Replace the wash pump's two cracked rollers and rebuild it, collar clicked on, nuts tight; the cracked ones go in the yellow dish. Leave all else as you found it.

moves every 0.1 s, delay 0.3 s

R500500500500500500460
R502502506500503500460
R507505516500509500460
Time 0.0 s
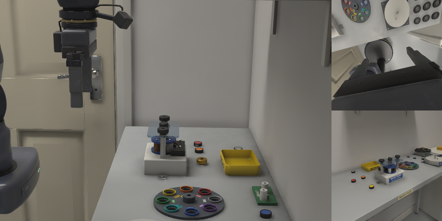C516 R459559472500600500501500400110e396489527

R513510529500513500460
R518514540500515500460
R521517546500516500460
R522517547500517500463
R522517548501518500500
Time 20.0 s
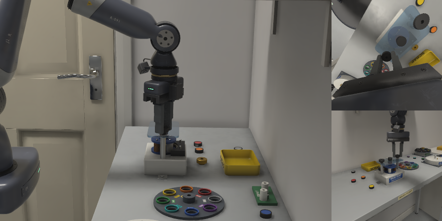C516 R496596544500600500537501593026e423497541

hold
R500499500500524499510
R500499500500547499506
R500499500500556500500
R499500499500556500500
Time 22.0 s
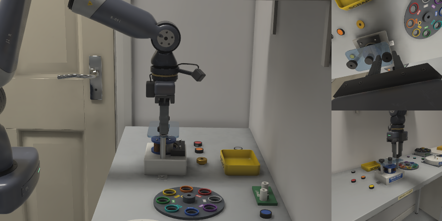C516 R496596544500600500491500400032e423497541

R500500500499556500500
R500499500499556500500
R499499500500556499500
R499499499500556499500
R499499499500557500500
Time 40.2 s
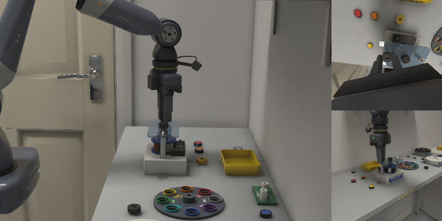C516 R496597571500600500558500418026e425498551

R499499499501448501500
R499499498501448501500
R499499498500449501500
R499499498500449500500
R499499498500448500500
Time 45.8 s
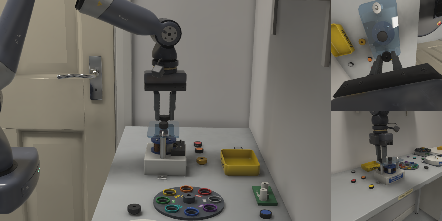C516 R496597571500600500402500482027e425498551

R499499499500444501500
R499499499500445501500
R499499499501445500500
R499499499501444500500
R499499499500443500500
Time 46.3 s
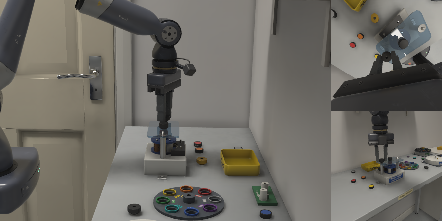C516 R496597571500600500467500406027e425498551

R499499499500443500500
R499499499500444500500
R499499499500443500500
R499499499500444501500
R499499499500444501500
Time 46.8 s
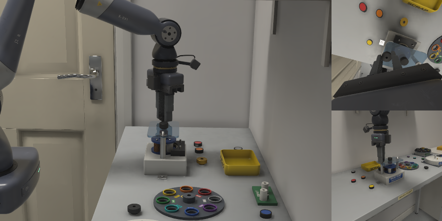C516 R496597571500600500565500424027e425498551

R499499499500444500500
R499500499501444500500
R499500499501445500500
R499500499500444500500
R499499499500444500500
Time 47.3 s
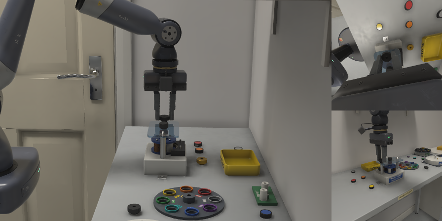C516 R496597571500600500596500527027e425498551

R499499499500443500500
R499500499500443500500
R499500499500447500500
R499500499500467500500
R499500499500488500500
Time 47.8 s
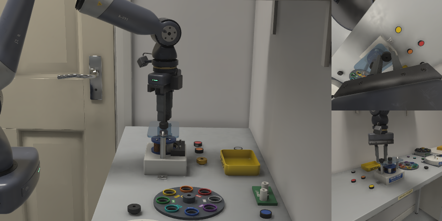C516 R496597571500600500534500594027e425498551

hold
hold
R499500499500524500510
R499500499500547500506
R499500499500555500500
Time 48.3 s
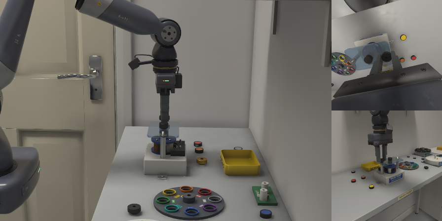C516 R496597571501600500495500600027e425498551

R500499500500556500500
R500499500500556500500
R499499499500556500500
R499499499500556500500
R500499499499556500500
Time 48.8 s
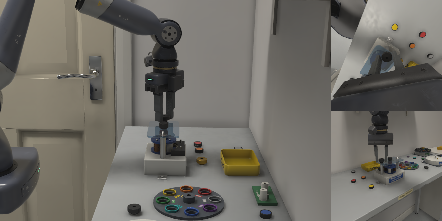C516 R496597571500600500579500561033e425498551

R500499500499555500500
R499500500500556500500
R499500499500557499500
R499499499500556500500
R499499500500556500500
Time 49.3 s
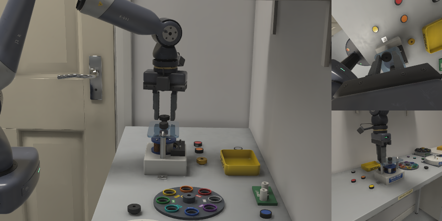C516 R496597571500600500596500473033e425499551

R499499499500556500500
R499500499499555500500
R500499499499556500500
R500499500500556500500
R499499499500556499500
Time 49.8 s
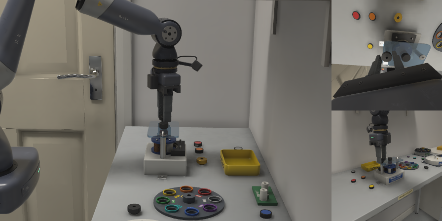C516 R496597570500600500514500401033e425498551

R499500499500556499500
R499500500500556500500
R499499500500556500500
R499499499500556500500
R499499499500557500500
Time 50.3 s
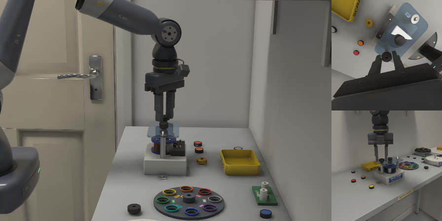C516 R496597571500600500422500438033e425498551

R500500499499556500500
R500500499499556500500
R499499500500556499500
R499499499500555499500
R499499499500552500500
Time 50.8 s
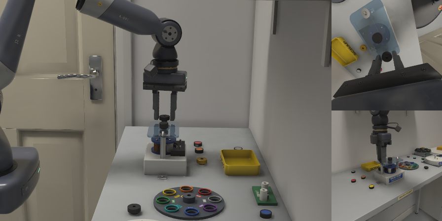C516 R496597571500600500404500527033e425498551

R500500499500534500500
R499500500500509500491
R499499500500479500500
R499499499500455500500
R499499499500445500500
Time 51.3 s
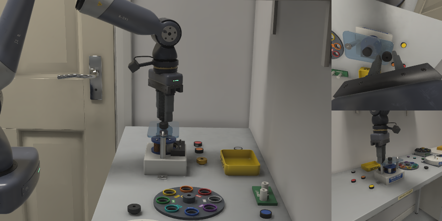C516 R496597571500600500453500588032e425498551

R499499499500444500496
R499499499500444500500
R499499499501444500500
R499499499501444500500
R499499499500443500500
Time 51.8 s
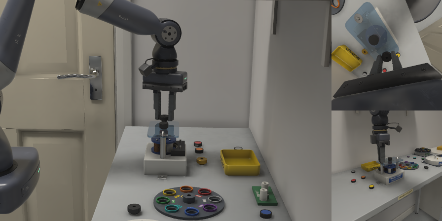C516 R496597571500600500403500523027e425498551

R499499499500444500500
R500499499500443500500
R500499499500444500500
R500499499500444500500
R500499499500444501500
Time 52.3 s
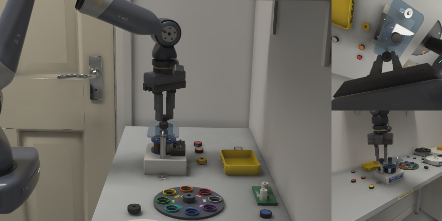C516 R496597571500600500439500421027e425498551

R500499499500444501500
R500499499501444500500
R500499499501444500500
R500499499501444500500
R500499499501443500500
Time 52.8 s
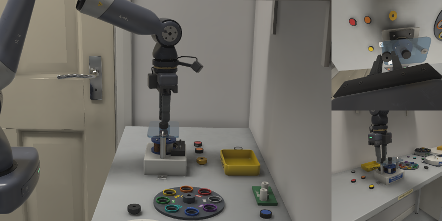C516 R496597571500600500538500407027e425498551

R499499499501444500500
R499499499500443500500
R499499499500444500500
R499499499500444500500
R499499499500445500500
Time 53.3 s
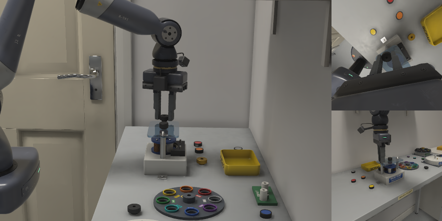C516 R496597571500600500599500486027e425498551

R499499499500444500500
R499499499500444500500
R499499499500443501500
R499499499500443501500
R499499499501448500500
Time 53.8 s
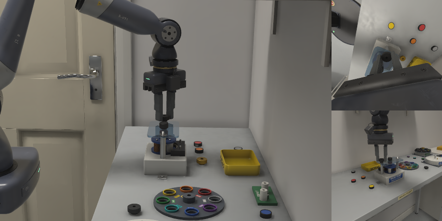C516 R496596571500600500570500571027e425498551

R499499499501467500500
hold
hold
R499499499500500500500
R499499499500504500510
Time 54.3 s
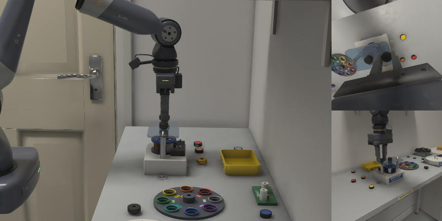C516 R496596571500600500496500600027e425498551

R499499499500523500506
R499499499500544500500
R500499500500554500500
R500499500500556500500
R499500499499556500500
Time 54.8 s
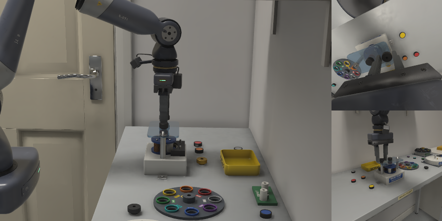C516 R496596570500600500529500596033e425498551

R499500499499556500500
R499500500500556500500
R499499500500556500500
R499499499500556500500
R499499499499557499500
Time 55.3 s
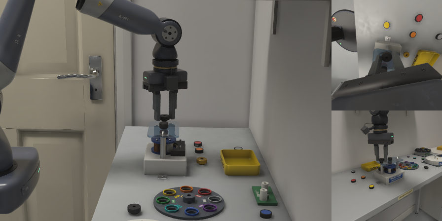C516 R496596571500600500597500524033e425498551

R499500499499557500500
R499499500500556500500
R500499499500556500500
R499499499500556499500
R499500499500556500500
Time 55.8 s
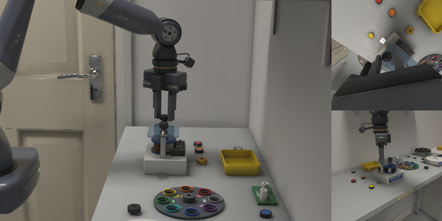C516 R496596571500600500570500428033e425498551

R499500500500556500500
R500500499500556500500
R499499499499556500500
R499499499499556500500
R500499500500556499500
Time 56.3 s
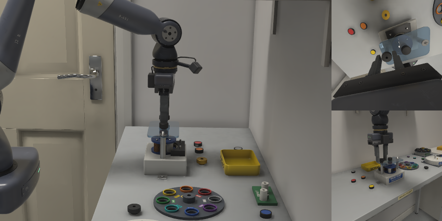C516 R496596571500600500483500401033e425498551

R500499500500556499500
R499499499500556500500
R499500499500555500500
R499500499500556500500
R499499499499556500500
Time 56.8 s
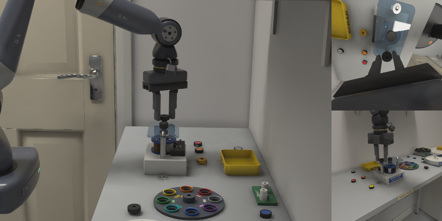C516 R496596571500600500406500465033e425498551

R499499499499555500500
R500500500500555499500
R500500500500552499500
R499499499500534500500
R499499499500508500491
